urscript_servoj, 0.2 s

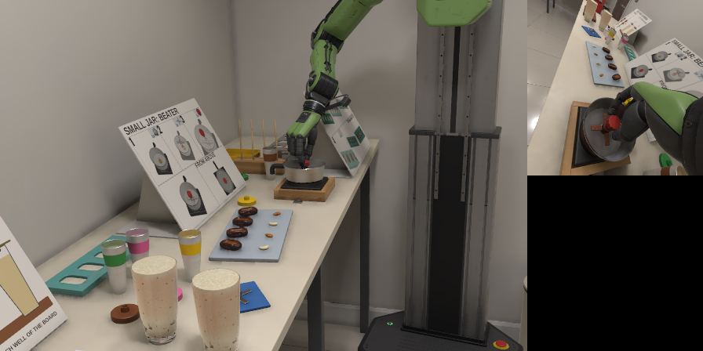R joints -41 43 119 -47 59, 282 -349 93, 0 0 -100, 93 -36 0, 11, tips 2 30 124, 28 66 125, 6 44 70, -10 41 62. Torso joints 904. Base. Camera 1714 226 510, -86 -42 -28, -43 90 -5
servoj([-0.7222, 0.7507, 2.0724, -0.8178, 1.0216])
rq_move(226)
set_thumb([0.002, 0.030, 0.124])
set_index([0.028, 0.066, 0.125])
set_middle([0.006, 0.044, 0.070])
set_ring([-0.010, 0.041, 0.062])
set_torso([0.904])
set_base([0.000, 0.000, 0.0000])

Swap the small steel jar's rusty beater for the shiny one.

rq_move(210)
set_thumb([0.009, 0.027, 0.124])
set_index([0.021, 0.069, 0.125])
set_middle([0.006, 0.044, 0.071])
set_ring([-0.010, 0.041, 0.061])
set_base([0.000, 0.000, -0.0001])
